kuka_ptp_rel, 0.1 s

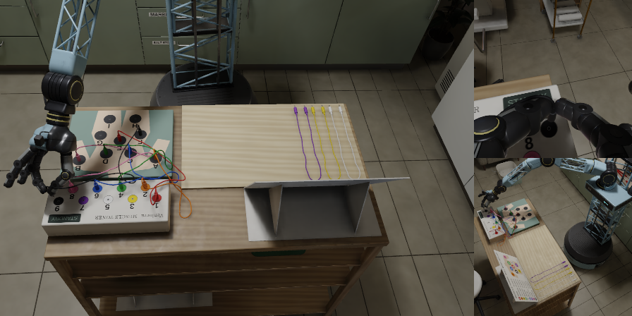R joints 43 75 18 55 -16 6 83, 965 -582 949, 67 -29 -68, -39 -92 2, 1, tips 0 -13 176, 30 95 176, 0 11 178, -30 94 176. Torso joints 655. Base. Camera 1691 -246 1970, -58 16 -80, 19 98 6

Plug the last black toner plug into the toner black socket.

PTP_REL {A1 -0.04, A2 0.24, A3 -0.08, A4 0.01, A5 0.05, A6 -0.26, A7 -0.05}
GRIP(0.5)
